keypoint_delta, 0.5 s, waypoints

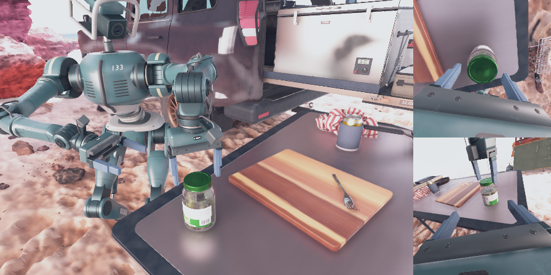R -222 324 591, 92 21 -32, -33 1 -94, 110. L -35 322 496, 0 100 0, -95 0 -31, 91. Camera 464, -2 41 91, 100 4 0

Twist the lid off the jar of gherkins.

R500500500 L500508500500500500500500500
